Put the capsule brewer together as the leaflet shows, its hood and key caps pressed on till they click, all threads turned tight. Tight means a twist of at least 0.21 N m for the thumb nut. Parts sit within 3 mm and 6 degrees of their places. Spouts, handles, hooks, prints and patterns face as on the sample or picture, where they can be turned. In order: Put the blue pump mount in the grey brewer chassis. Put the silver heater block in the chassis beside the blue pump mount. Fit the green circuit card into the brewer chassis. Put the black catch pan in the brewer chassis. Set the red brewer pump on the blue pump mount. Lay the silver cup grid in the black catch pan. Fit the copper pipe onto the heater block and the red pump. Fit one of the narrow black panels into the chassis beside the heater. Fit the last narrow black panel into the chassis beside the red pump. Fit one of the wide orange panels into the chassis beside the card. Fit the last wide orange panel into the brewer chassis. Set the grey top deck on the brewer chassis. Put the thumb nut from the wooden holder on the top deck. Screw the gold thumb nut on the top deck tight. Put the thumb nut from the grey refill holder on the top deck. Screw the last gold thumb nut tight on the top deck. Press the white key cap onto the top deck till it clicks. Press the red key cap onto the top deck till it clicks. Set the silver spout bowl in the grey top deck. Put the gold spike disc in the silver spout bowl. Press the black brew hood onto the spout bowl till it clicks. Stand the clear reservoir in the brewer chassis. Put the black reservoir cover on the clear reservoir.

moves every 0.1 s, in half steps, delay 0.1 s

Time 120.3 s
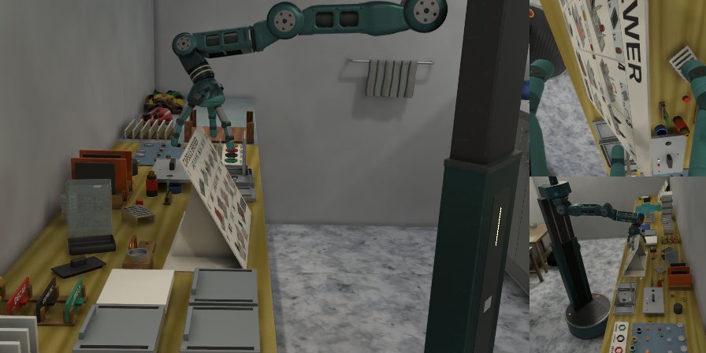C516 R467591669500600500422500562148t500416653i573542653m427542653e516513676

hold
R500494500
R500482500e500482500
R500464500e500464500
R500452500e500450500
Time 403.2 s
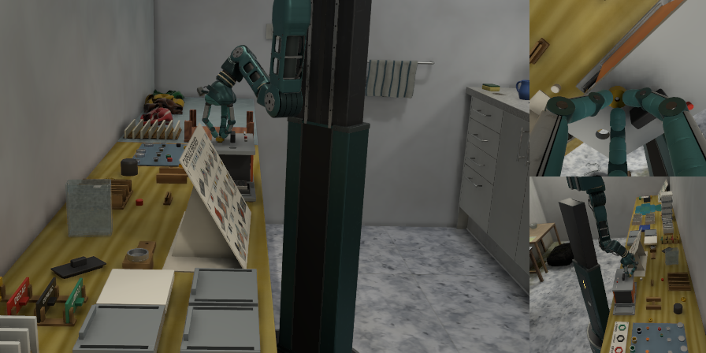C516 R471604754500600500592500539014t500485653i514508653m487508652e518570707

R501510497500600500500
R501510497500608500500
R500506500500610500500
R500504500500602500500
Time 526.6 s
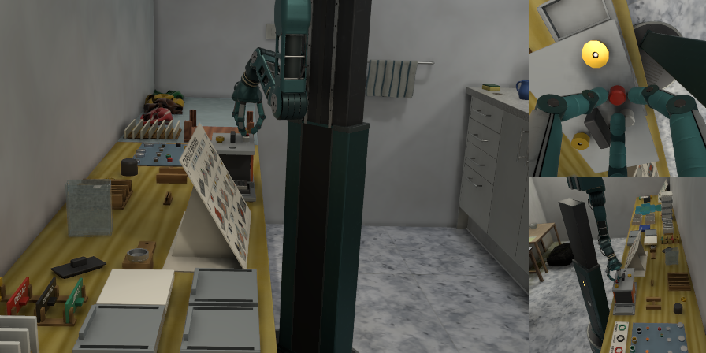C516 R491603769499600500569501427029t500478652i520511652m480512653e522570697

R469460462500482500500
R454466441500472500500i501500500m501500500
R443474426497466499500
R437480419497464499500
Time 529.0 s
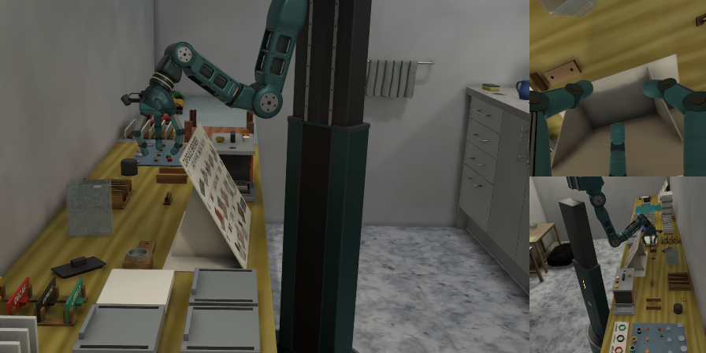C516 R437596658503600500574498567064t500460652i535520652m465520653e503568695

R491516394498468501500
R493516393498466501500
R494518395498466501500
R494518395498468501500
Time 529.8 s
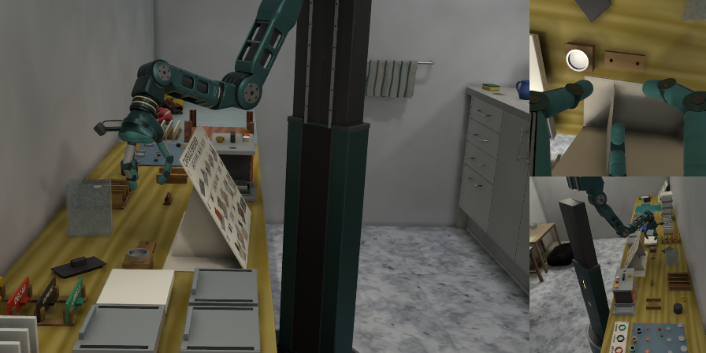C516 R435604612502600501534499594064t500460652i535520652m465520653e489559674

R501534410498472501500
R501540430497480503500
R501540456497486503500
R500534481
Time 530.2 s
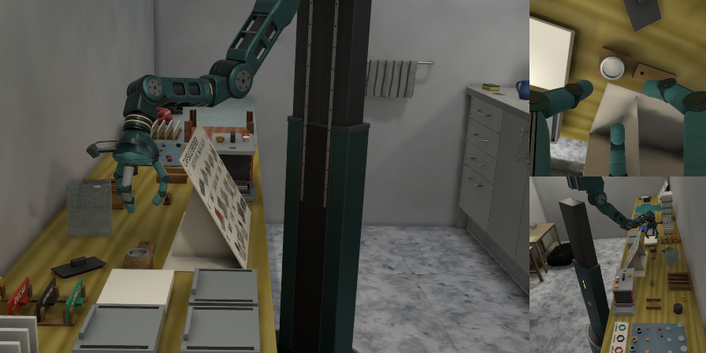C516 R436611595501600501516499599064t500460652i535520652m465520653e483550661

R500524494
hold
hold
hold
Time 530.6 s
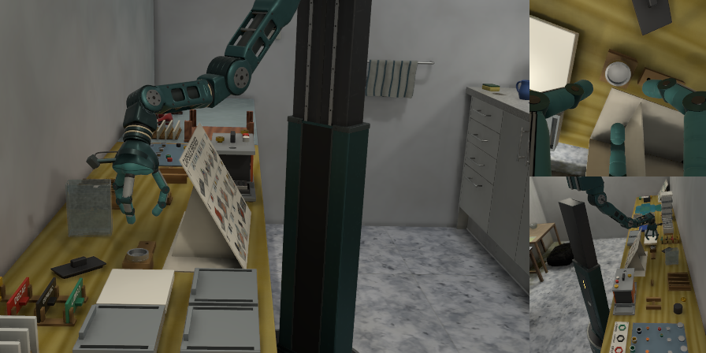C516 R436615593500600500514500599064t500460652i535520652m465520653e482547659

hold
R501504502
R501518502e501518502
R500536500e500534500
R500546500e500544500
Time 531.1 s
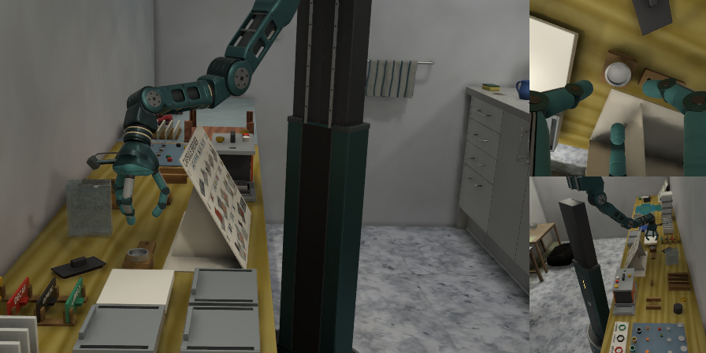C516 R436617593500600500514500599064t500460652i535520652m465520653e482549659

R497546499e500542500
R500540500e500542500
R500526500e503536501
hold
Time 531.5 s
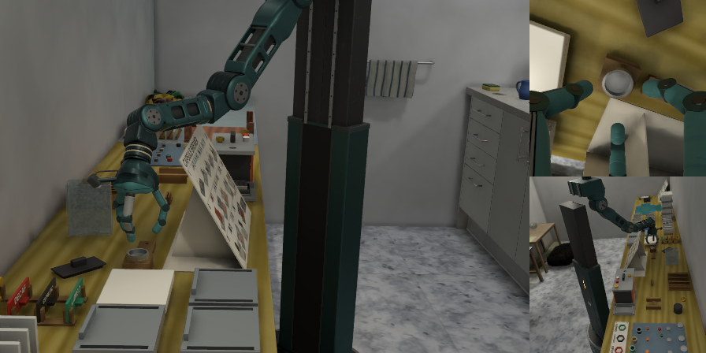C516 R436627593501600500514500599064t500460652i535520652m465520653e482558659

R500500500
hold
hold
hold
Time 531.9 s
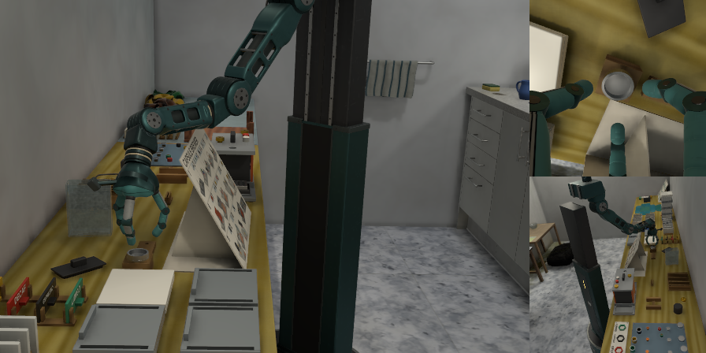C516 R436628593500600500514500599064t500460652i535520652m465520653e482560659

R500516500
R500530500501498502500
R498536501
R497534499
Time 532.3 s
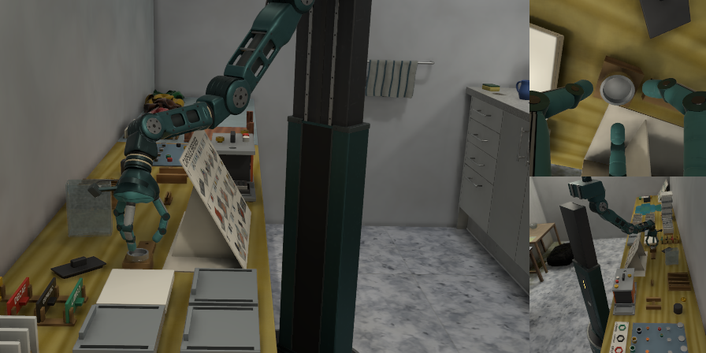C516 R436632593500600500514500599064t500460652i535520652m465520653e481559659

R497534499
R500534500
R500520500
hold
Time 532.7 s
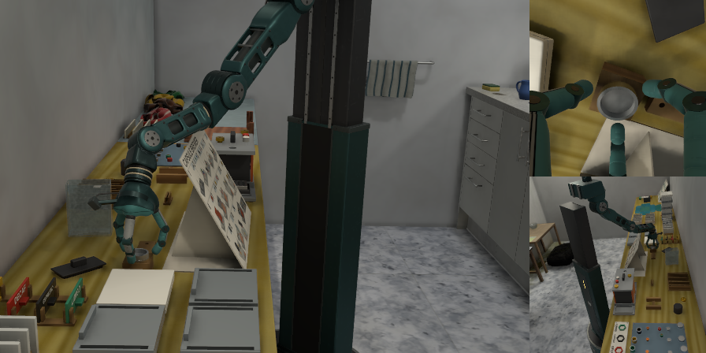C516 R436639593500600501514500599064t500460652i535520652m465520653e479556656

hold
Rt500503500i498499500m503498500
Rt500505500i496498500m505497500
Rt500505500
Rt500505500i496498500m505497500
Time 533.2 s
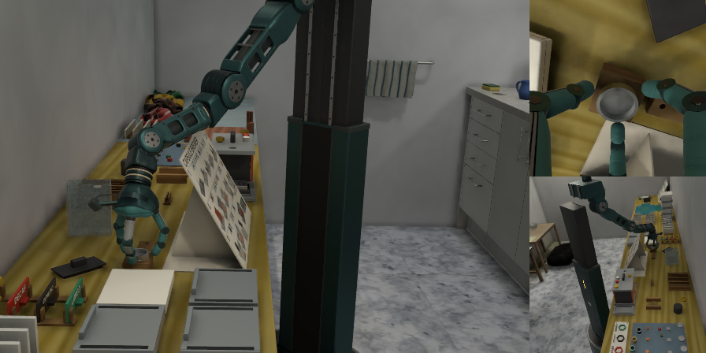C516 R436639593500600500514500599059t500462652i533519652m467519653e479555656

Rt500505500i496498500m505497500
Rt500505500i496498500m505497500
Rt500505500i496498500m505497500
Rt500502500i496498500m502499500
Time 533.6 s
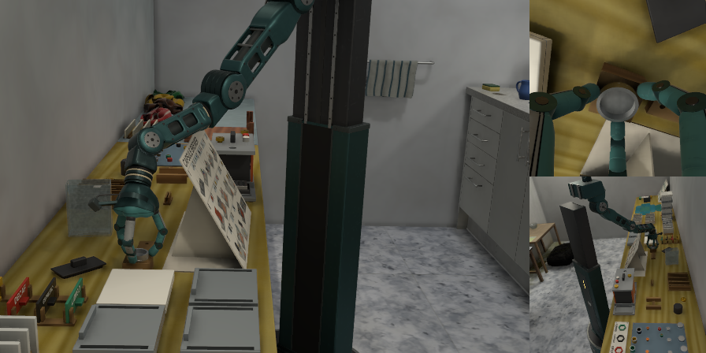C516 R436639593500600500514500599047t500468652i529517652m473516653e479555656

Ri499500500
Rt500505498i494496498m508496497
Rt500511496i487493495m514492494
Rt500514495i483490493m518489492
hold
R500500500
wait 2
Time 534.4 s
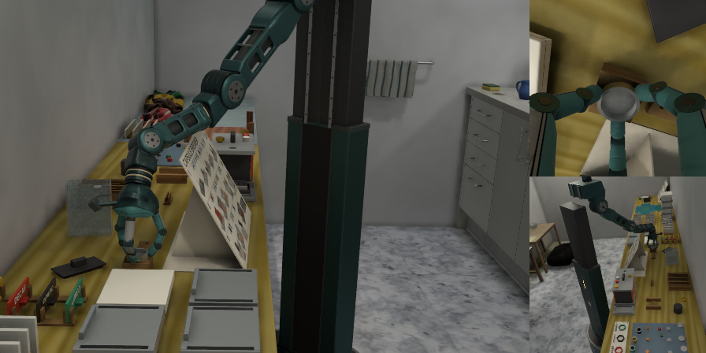C516 R436639593500600500514500599042t500471652i527515652m475514652e479555656

R500494500e501498502
R500482500e501484502
R500466500e503470501
R500452500e503466503
R501450502e506466504
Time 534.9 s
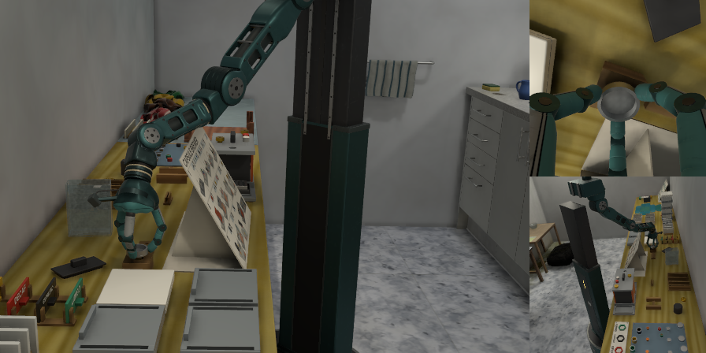C516 R435635593500600500514500599042t500471652i527515652m475514652e479552656

R501460502e500460500
R500476500e496456495
Re496474495
hold
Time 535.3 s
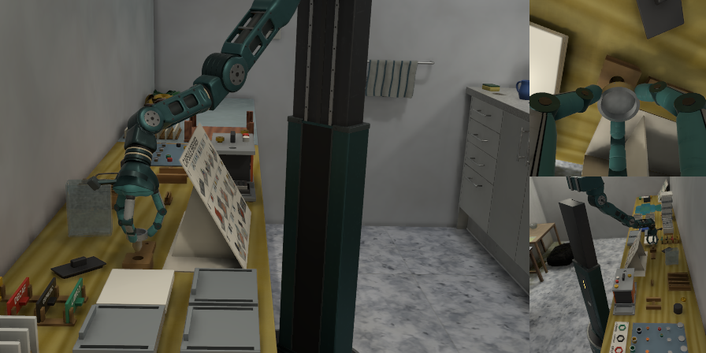C516 R435627593500600500514500599042t500471652i527515652m475514652e479544656

hold
hold
hold
R497482511499502498500
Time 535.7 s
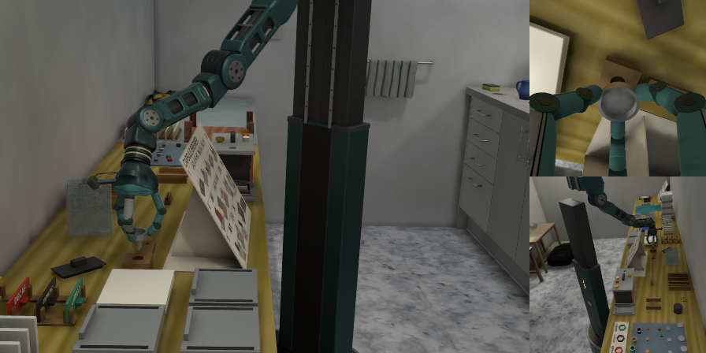C516 R435627593500600500514500599042t500471652i527515652m475514652e479543656

R493464525501504496500
R492456549501508496500
R493456571501514496500
R498460591501516497500
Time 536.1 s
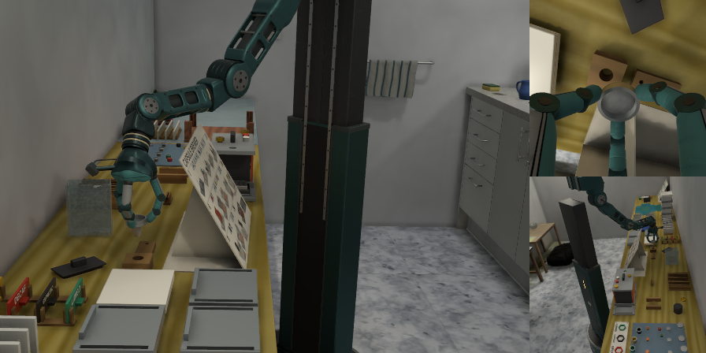C516 R434620600502600500518500598042t500471652i527515652m475514652e481549662

R498462599502518499500
R501466602502520499500
R501468602500520500500
R503468602500520500500
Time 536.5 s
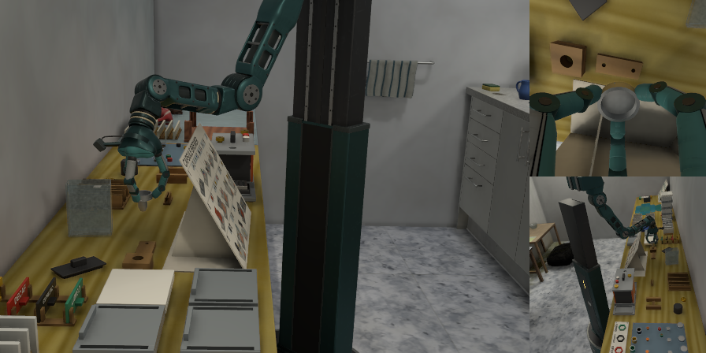C516 R434612621503600500532499595042t500471652i527515652m475514652e489560677

R503468602502520499500
R503470602502520499500
R504470604502520499500
R504470604500520500500
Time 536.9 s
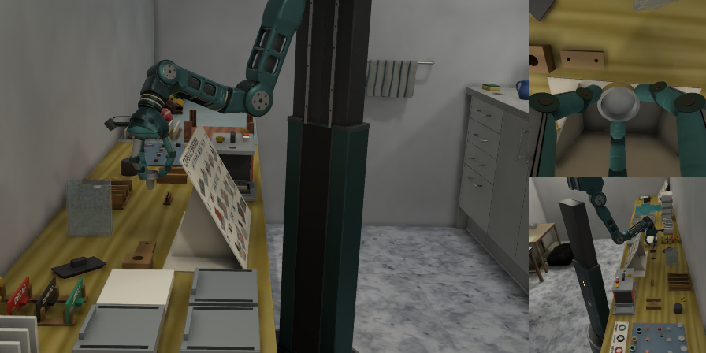C516 R435605643502600499545500589042t500471652i527515652m475514652e497566688

R503468602499522498500
R505468601501522497500
R507470601502520499500
R508470603502522499500
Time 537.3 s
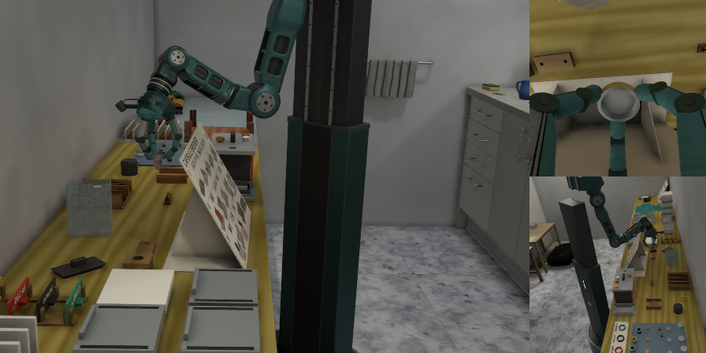C516 R436598666503600498559500581042t500471652i527515652m475514652e502568696

R508468603502522499500
R509470602502522499500
R513472601501522497500
R518472601499522498500
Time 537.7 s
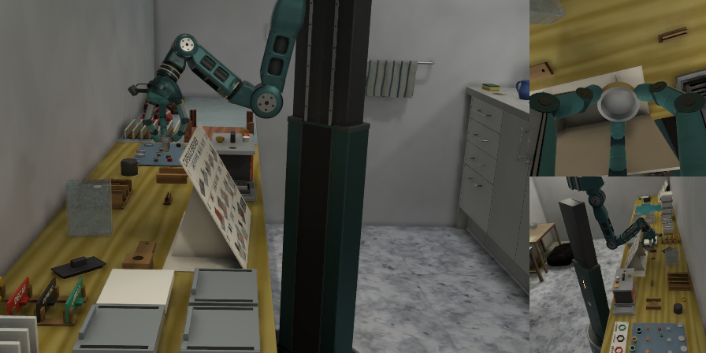C516 R439592687503600498572500570042t500471652i527515652m475514652e506569701

R524474602500524500500
R539482595502524499500
R553488588502524499500
R565496580503524501500
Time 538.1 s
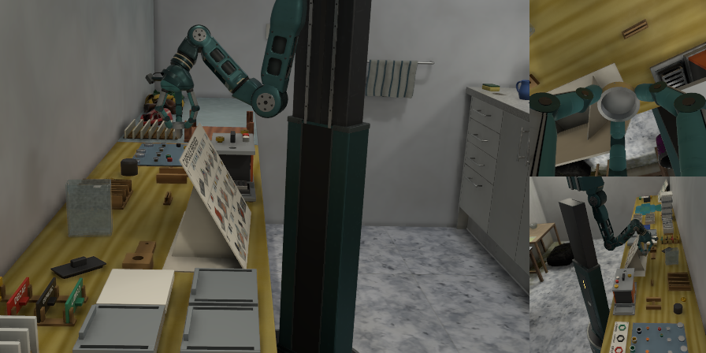C516 R446587708503600497583500556042t500471652i527515652m475514652e508569705

R576502572503524501500
R582506566504524501500
R585510563504524501500
R587516561504524501500
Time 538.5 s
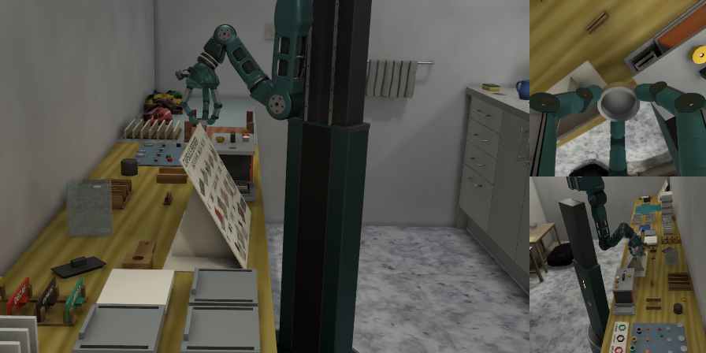C516 R462587724501600498592500540042t500471652i527515652m475514652e519570703

R583520555504524501500
R569528545504520501500
R553536534504514499500
R532536521501508497500
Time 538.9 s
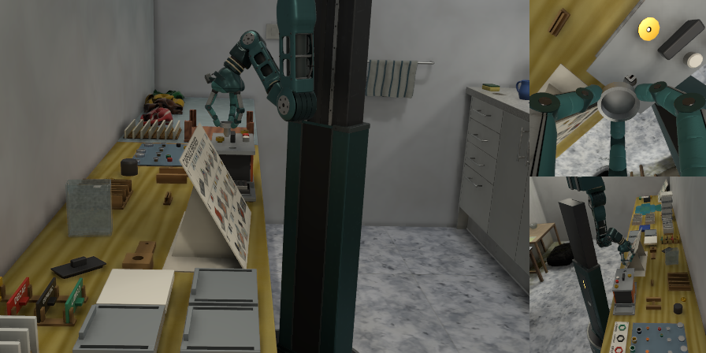C516 R479592734499600499597501525042t500471652i527515652m475514652e527569693

R514530510501504497500
R503518503
R501506502
hold
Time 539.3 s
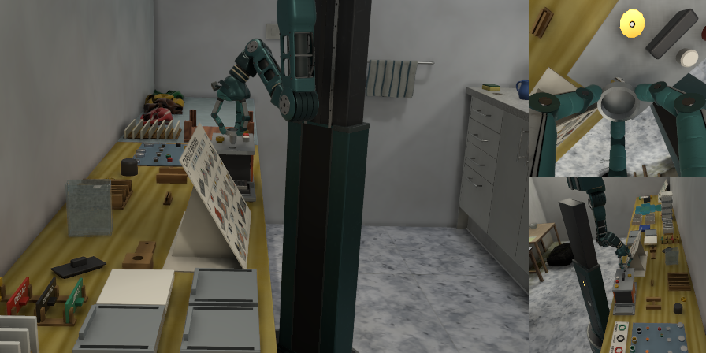C516 R482597736500600500597500522042t500471652i527515652m475514652e528569688

hold
R499506498501500502500
R499512496503500503500
R501510496
hold
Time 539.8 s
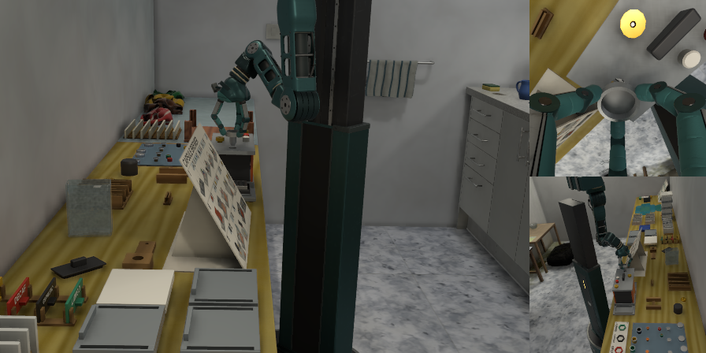C516 R482599736499600501597501522042t500471652i527515652m475514652e529568687

R500500500
hold
hold
hold
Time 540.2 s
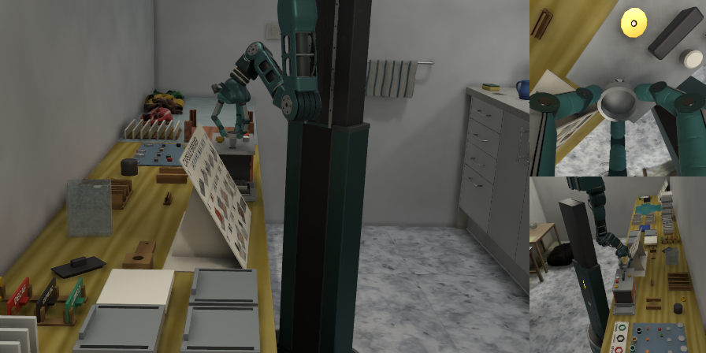C516 R482599736499600502597501522042t500471652i527515652m475514652e529568686

R498504501
R499508503497500499500
R501510502i483491493m517491493
R500512500
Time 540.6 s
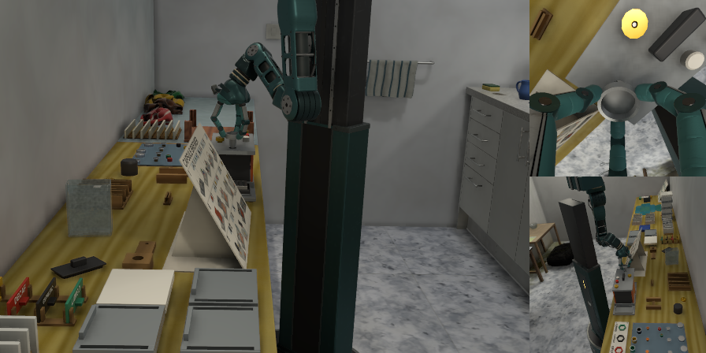C516 R482600736499600501597501522042t500471652i527515652m475514652e529568687

R500514500
R500516500
R500516500
R499514498
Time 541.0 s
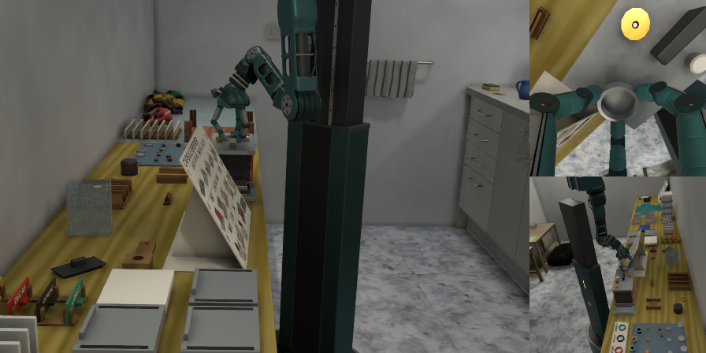C516 R482603736499600500597500522042t500471652i526515652m475514652e529568686

R500514500
R500514500
R500514500
R499514498
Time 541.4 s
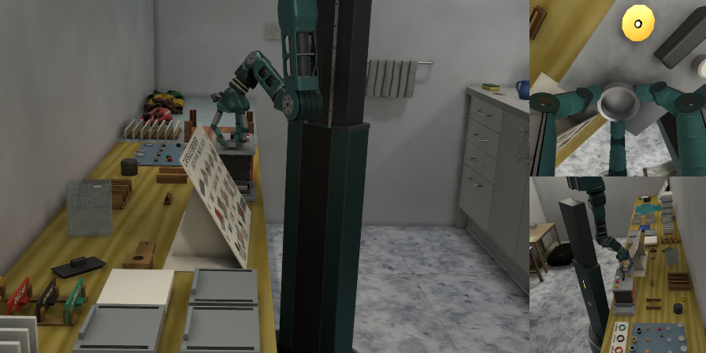C516 R481606736499600500597500522042t500471652i526515652m475514652e530568685

hold
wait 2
Rt500506498i491495497m508495497
Rt500499500i499500500m501500500
Ri501500500m499500500
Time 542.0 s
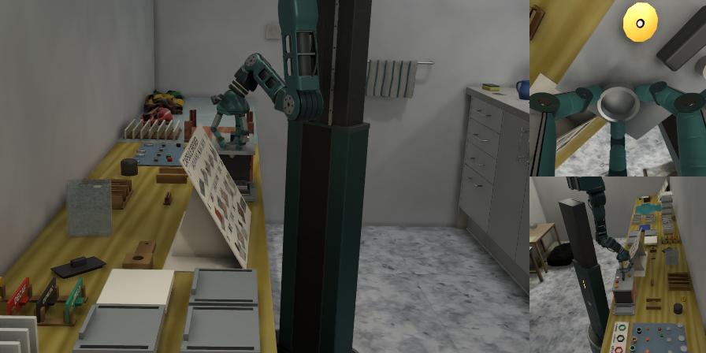C516 R481608736499600501597500522043t500470652i527516652m475514652e530568684

Rt500499500i501501500m499501500
Rt500498500i502501500m498501500
Rt500497500i502501500m497501500
Rt500495500i504503500m494504500
Ri505503500m493504501
R502502499i505503500m493504501
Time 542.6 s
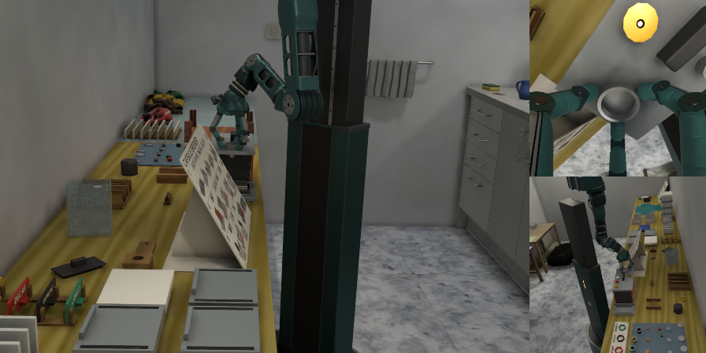C516 R481608736499600501597500522051t500465652i530517652m472516652e530568684

Ri504502500
Ri503502501m495503501
hold
Ri500500501
Rm496502501
hold
R500492500m498501501
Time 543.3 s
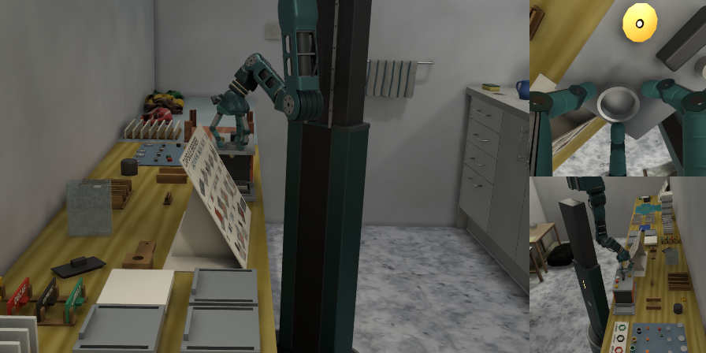C516 R481608736499600501597500522059t500464652i534519653m467519652e530568684

R499474498
R489458504i498499500m502499500
R476452510501502502500m503498500
R455454517501504502500i498499499m501499499
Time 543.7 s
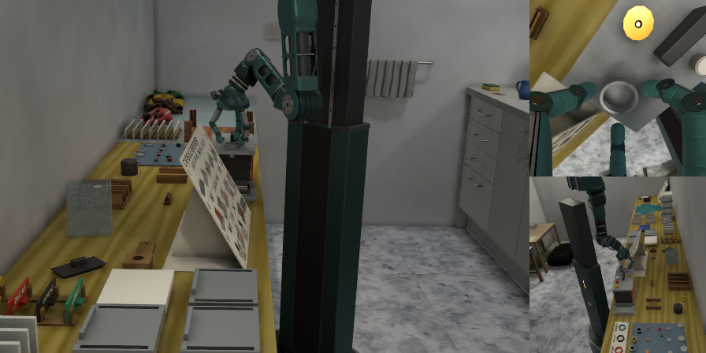C516 R481603736499600501597500522060t500464652i534519653m466520653e529568686

R432458524500506500500t500505499i494496498m506497498
R415460529498508501500t500501500i498499500m502499500
R407464532498508501500t500503499i496498499m504498499
R403470533500510500500t500498501i501501501m499500501
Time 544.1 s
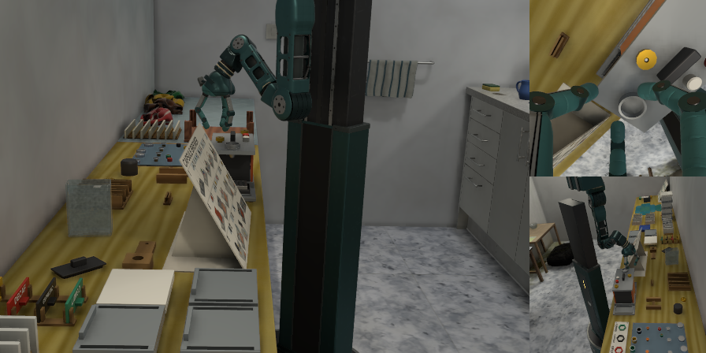C516 R467594741499600501598501518051t500467652i529517652m470517652e522570700

R403472531500510500500
R404472529498510501500
R405472530498510501500
R403474531501510502500
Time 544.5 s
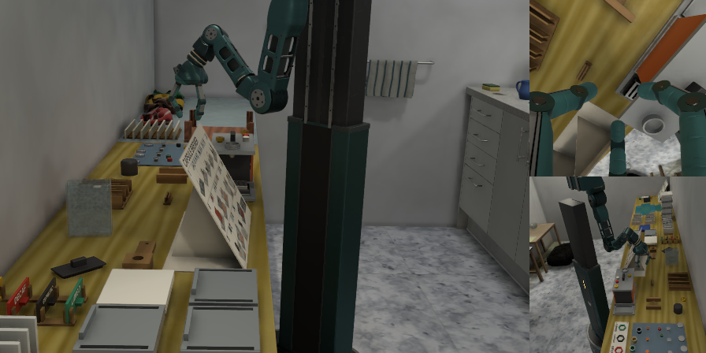C516 R447587748500600500599500511053t500465653i530517653m469518652e505568715

R403474531501510502500
R402474529500510500500
R404474529500510500500
R404474529500510500500
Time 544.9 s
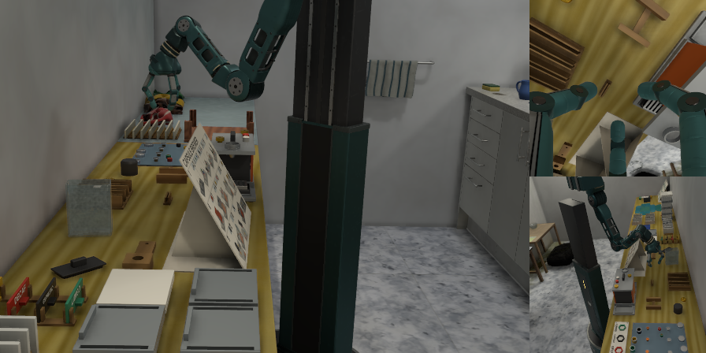C516 R425582754500600499600500503054t500465653i530517653m469518653e488561724

R404474529502510499500
R402476529503510501500
R403476531501510502500
R404480529501512502500
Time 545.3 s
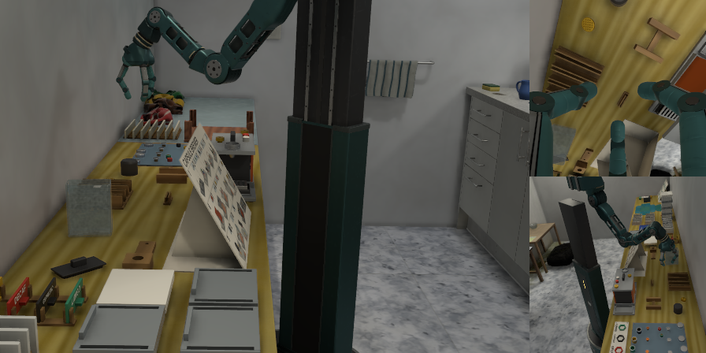C516 R404576761501600499600499496054t500465653i530517653m469518653e472549730

R406486528503512501500
R417496524503510501500
R437508518501508504500
R460520513
